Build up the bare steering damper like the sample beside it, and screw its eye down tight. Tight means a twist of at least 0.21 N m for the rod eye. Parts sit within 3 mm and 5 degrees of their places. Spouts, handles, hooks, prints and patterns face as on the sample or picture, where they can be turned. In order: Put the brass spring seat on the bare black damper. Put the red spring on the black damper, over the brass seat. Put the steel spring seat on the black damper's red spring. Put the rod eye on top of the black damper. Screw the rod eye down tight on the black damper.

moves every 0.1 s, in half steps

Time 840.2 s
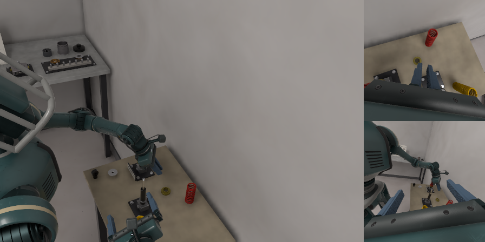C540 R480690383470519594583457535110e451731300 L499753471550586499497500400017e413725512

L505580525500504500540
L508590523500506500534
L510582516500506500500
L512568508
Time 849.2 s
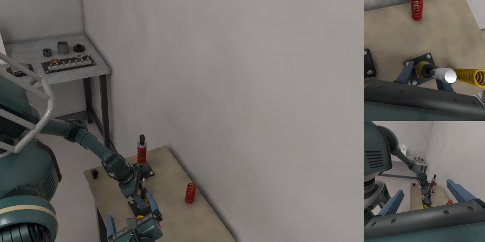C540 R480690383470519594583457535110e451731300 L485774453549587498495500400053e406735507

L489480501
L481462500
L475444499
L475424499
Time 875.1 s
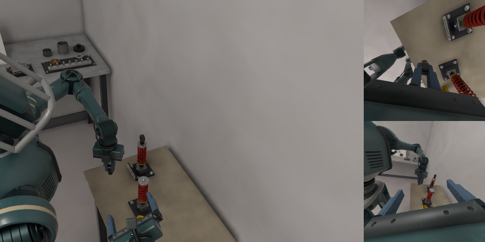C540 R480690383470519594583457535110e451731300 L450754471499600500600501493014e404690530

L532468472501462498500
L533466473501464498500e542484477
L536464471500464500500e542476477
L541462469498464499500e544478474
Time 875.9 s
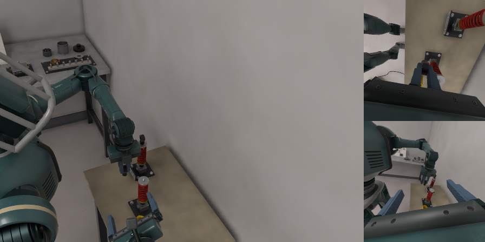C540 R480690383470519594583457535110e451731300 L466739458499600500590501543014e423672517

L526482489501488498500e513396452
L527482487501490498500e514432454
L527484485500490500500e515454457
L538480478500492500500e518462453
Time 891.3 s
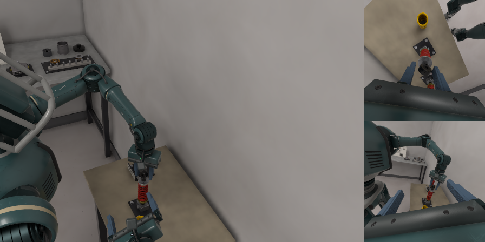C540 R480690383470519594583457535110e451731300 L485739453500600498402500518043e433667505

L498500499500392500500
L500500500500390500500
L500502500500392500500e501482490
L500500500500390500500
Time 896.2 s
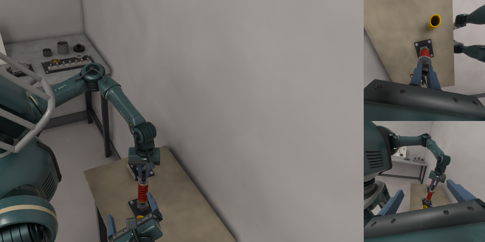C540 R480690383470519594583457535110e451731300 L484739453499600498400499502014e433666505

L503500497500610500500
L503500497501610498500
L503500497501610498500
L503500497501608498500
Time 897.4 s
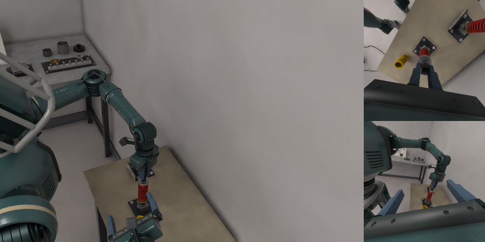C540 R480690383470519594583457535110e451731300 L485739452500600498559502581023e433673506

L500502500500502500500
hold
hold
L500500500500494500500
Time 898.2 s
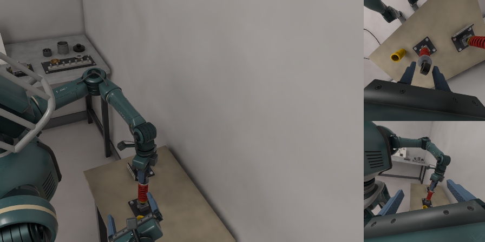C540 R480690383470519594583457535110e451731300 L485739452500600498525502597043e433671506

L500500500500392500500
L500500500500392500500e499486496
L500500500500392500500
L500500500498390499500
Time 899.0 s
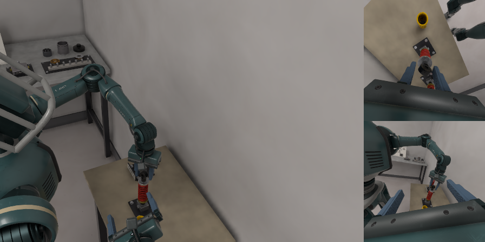C540 R480690383470519594583457535110e451731300 L485739452500600498402500517043e433666504

L498500499500392500500
L500500500500390500500e498480493
L500500500498392499500
L500500500500390500500
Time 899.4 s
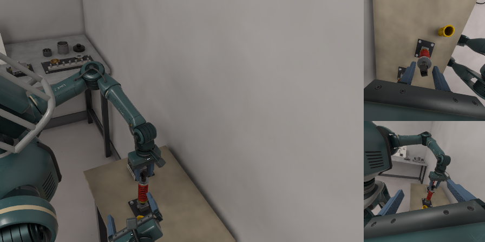C540 R480690383470519594583457535110e451731300 L485739452500600498421499439043e433663503

L499500502500392500500
L499500502500392500500e499478491
L500500500500392500500
L500500500500392500500
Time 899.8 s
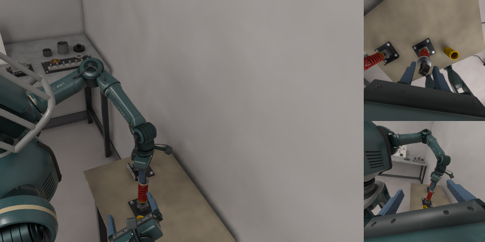C540 R480690383470519594583457535110e451731300 L485739452499600498491498400043e433659501

L500500500500392500500
L500500500500390500500e498476485
L500500500500392500500
L500500500500392500500
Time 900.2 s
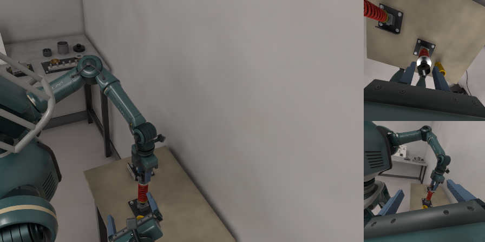C540 R480690383470519594583457535110e451731300 L485739452500600498567499425043e433654498

L500500500500390500500
L499500502500392500500
L499500502500390500500e499472477
L498500499500390500500
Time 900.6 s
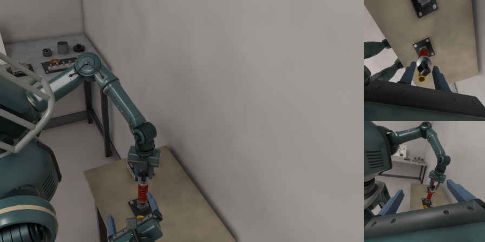C540 R480690383470519594583457535110e451731300 L485739453500600498600500499043e433649494

L498500499500392500500
L500500500500394500460
L500500500499410502460e497468461
L498500499499432502460
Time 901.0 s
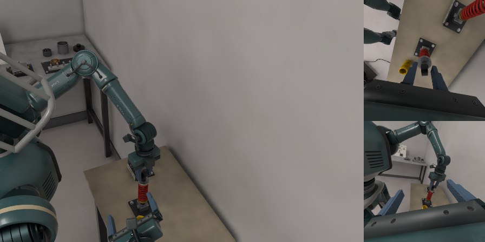C540 R480690383470519593583457535110e451731300 L485739452499600498573502569031e432643487

L500500500500462500500
hold
L498500499500498500500
hold
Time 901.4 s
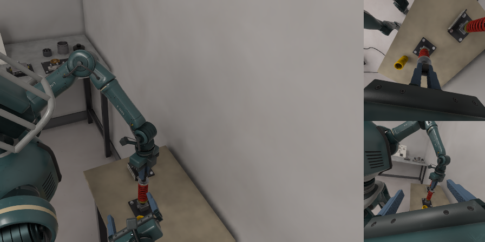C540 R480690383470519594583457535110e451731300 L485739452500600498559502581014e432638480

hold
L500500500500528500500
L500500500500560500500
L500500500500584500500
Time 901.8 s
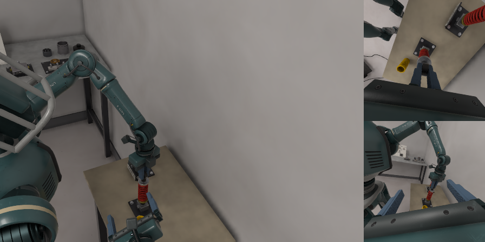C540 R480690383470519594583457535110e451731300 L485739452500600498575501566014e432639482

L498500499500600500500
L499500498500606500500e505546558
L501500498500608500500e503556566
L501500498498608499500
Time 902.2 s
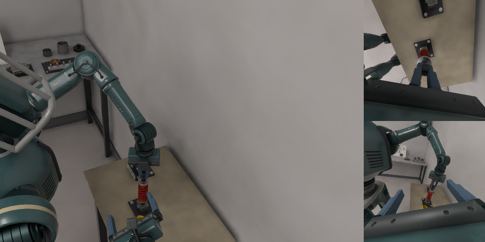C540 R480690383470519593583457535110e451731300 L485739453500600499600500493014e433648493

L501500498498608501500
L501500498499608502500
L501500498499606502500
L501500498499608502500
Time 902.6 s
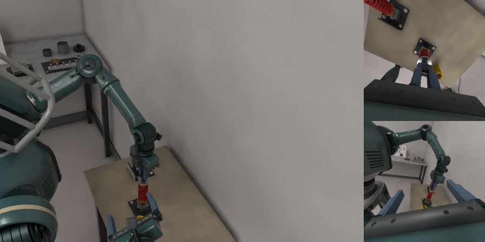C540 R480690383470519594583457535110e451731300 L485739453500600499563499422014e433654498

L501500498499610502500
L501500498499610502500
L501500496500610500500e501516509
L501498496500608500500
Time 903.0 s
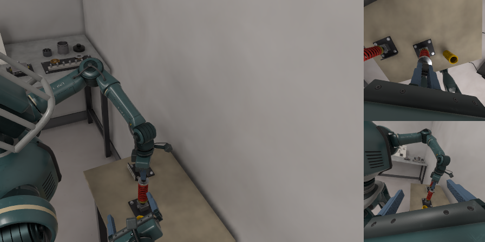C540 R480690383470519594583457535110e451731300 L485740453500600498485498401014e433659501

L501498496500608500500
L501498496500608500500
L501498496500608500500
L501498496500608500500
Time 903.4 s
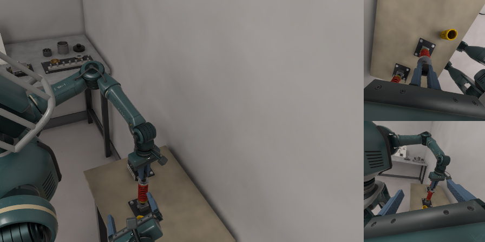C540 R480690383470519593583457535110e451731300 L484740453500600498417499444014e433664504

L501498496502608501500e502510501
L501498496502608501500
L501498496500610500500
L501498496500608500500
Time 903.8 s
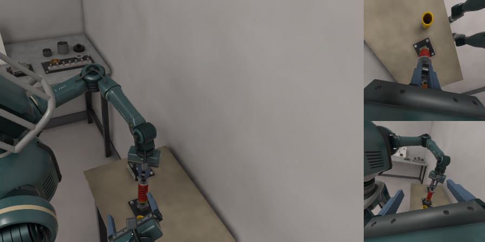C540 R480690383470519594583457535110e451731300 L484740453499600498403500524014e433667505

L501498496501608498500e502508501
L501498496501608498500
L503498497501610498500
L503498497501610498500
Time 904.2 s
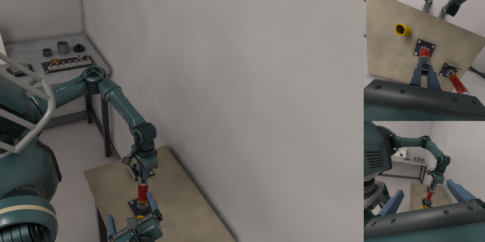C540 R480690383470519594583457535110e451731300 L484740453499600498451501587014e433670506

L503498497501608498500
L503498497501610498500e502504499
L503498497501606498500
L504498495501588498500
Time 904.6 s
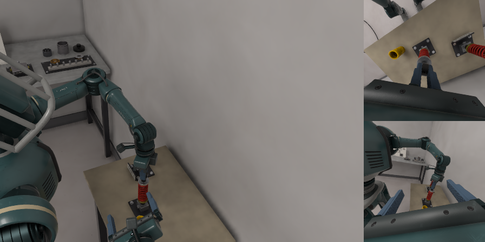C540 R480690383470519594583457535110e451731300 L484740453499600498530502595014e433672506

L504498495501570498529
L504498495501540498500
L501500498500514500500
hold
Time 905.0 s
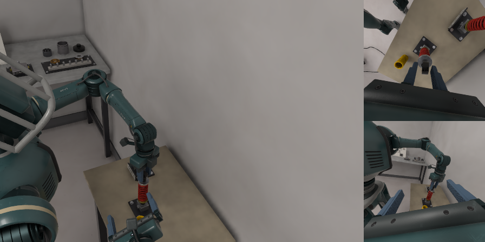C540 R480690383470519594583457535110e451731300 L485740452500600498560502580038e434673506

hold
hold
L500500500500496500500
L500500500500474500500
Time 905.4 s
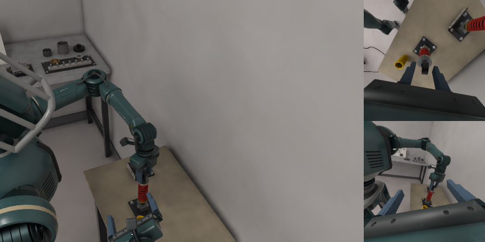C540 R480690383470519594583457535110e451731300 L485740452500600498559502581043e434673506

L500500500500448500500
L498500499500424500500e498490499
L498500499500408500500
L500500500500400500500
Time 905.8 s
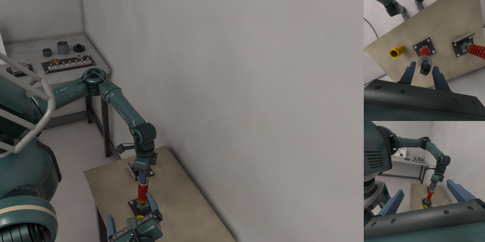C540 R480690383470519594583457535110e451731300 L485740452500600498518502598043e433671506

L500500500500400500500e499486498
L500500500498400499500
L500500500498398499500
L500500500499400502500
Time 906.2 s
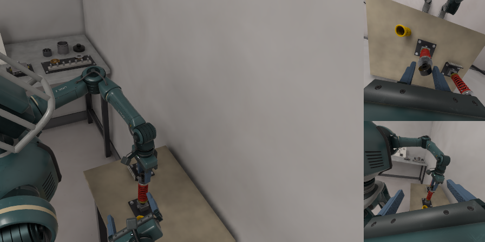C540 R480690383470519594583457535110e451731300 L485740452500600498437501578043e433669505

L500500500499400502500e500482494
L500500500500400500500
L500500500500400500500
L499502502500400500500
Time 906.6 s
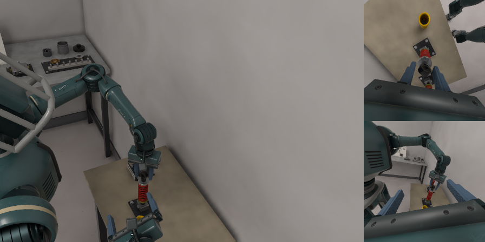C540 R480690383470519594583457535110e451731300 L485740452499600498401499513043e433666504

L500500500500400500500
L500498500500400500500e500482492
L500500500500402500460
L500500500500416500460
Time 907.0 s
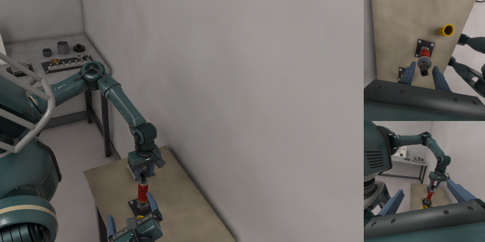C540 R480690383470519594583457535110e451731300 L485740452499600498419498442041e433663503

L500500500500434500460
L500500500500464500500
hold
L498500499500498500500
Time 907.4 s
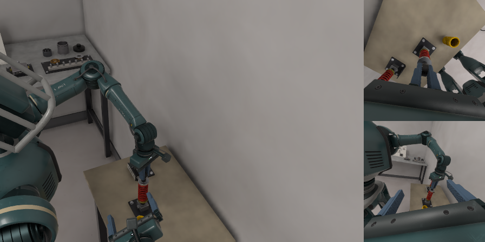C540 R480690383470519594583457535110e451731300 L485740453499600498440498420014e433662502

hold
hold
L498500499500514500500
L498500499500526500500
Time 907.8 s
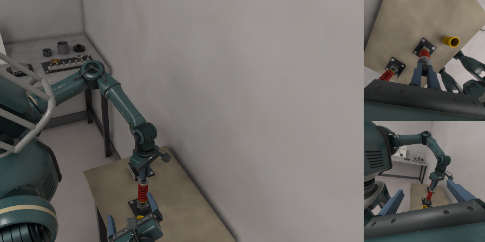C540 R480690383470519594583457535110e451731300 L485740453499600498438498422014e433662503

L498500499500530500500
L498500499500528500500
L498500499500528500500
L498500499500528500500
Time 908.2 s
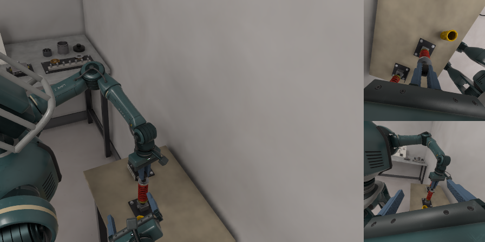C540 R480690383470519594583457535110e451731300 L485740452499600498423498436014e433663503

L500500500500530500500
L500500500500528500500
L500500500500518500500
hold
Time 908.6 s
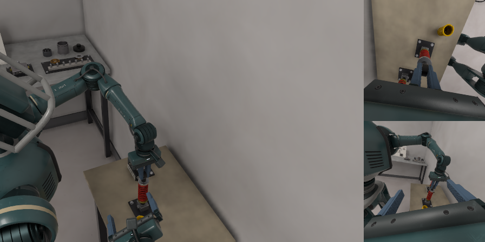C540 R480690383470519594583457535110e451731300 L485740452499600498413499450014e433664504

hold
L500500500500504500512
hold
hold
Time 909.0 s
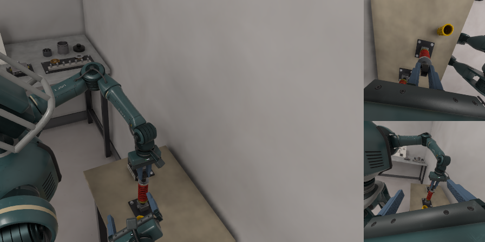C540 R480690383470519594583457535110e451731300 L485740452499600498412499452025e433664504

hold
L500498500500500500540
L500492500500500500540
L500480500500500500540
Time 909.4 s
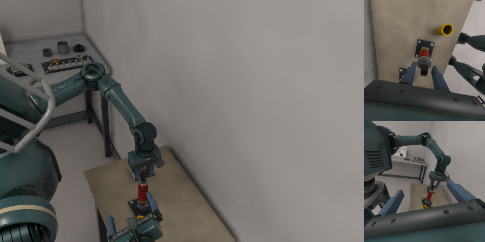C540 R480690383470519594583457535110e451731300 L485739452499600498412498452044e433664504

L499460502500500500540e492474498
L498444501500500500540
L485436502500500500540
L470436503500500500540
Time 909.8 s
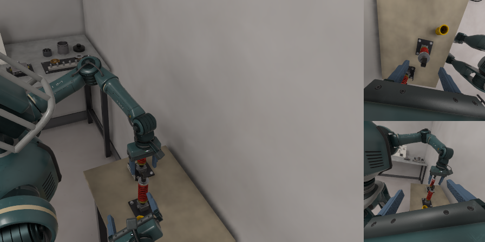C540 R480690383470519594583457535110e451731300 L483728453499600498412499452080e430658504

L459446504
L455458503
L466474502
L479484502
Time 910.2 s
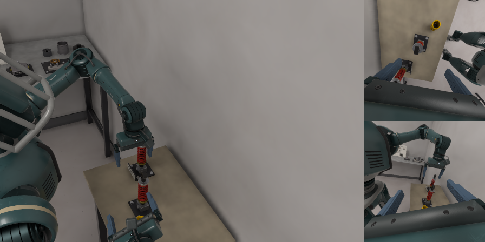C540 R480690383470519594583457535110e451731300 L475718453500600498412499452110e424653508

L489492501
hold
hold
hold
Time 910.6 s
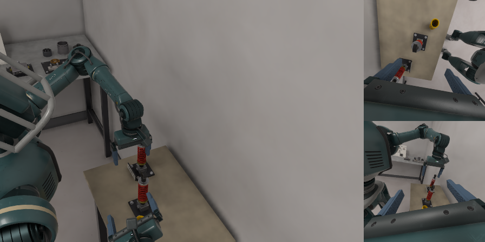C540 R480690383470519594583457535110e451731300 L473717453500600498412499452110e423652509

hold
hold
hold
hold
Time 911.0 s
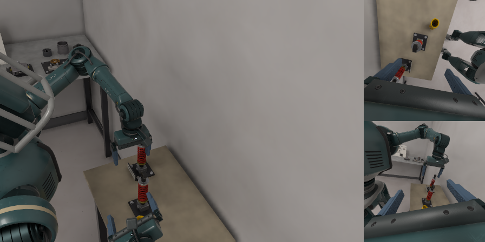C540 R480690383470519594583457535110e451731300 L473717453499600498412499452110e423652509

hold
hold
hold
hold
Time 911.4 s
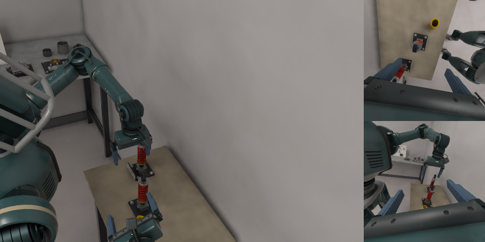C540 R480690383470519594583457535110e451731300 L473717453499600498412499452110e423652509

done
